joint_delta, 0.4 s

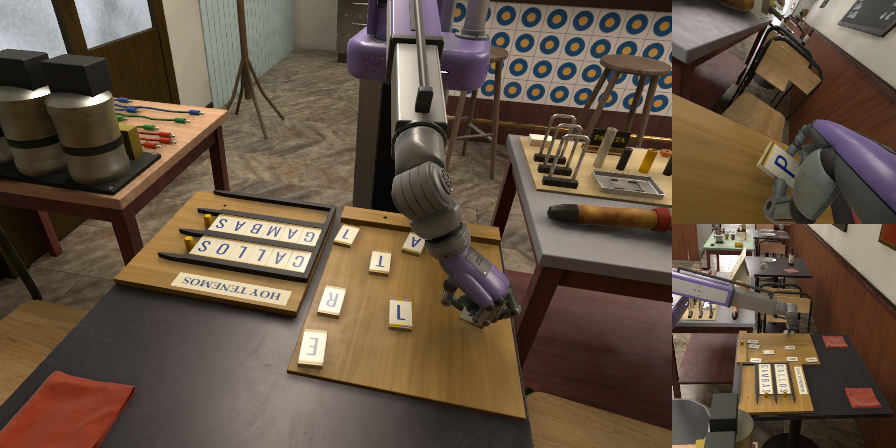R joints -12 73 199 38 -61 -79, 698 249 43, 0 0 -100, 24 97 0, 14, tips 17 24 104, 17 73 105, 6 33 76, -8 29 69, -17 31 61. Torso joints 683. Base. Camera 1223 161 545, -80 -21 -57, -28 96 3

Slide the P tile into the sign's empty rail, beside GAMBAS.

R547498453473579626496t500502499i500497499m500500500r500500499l501500501 B500500500
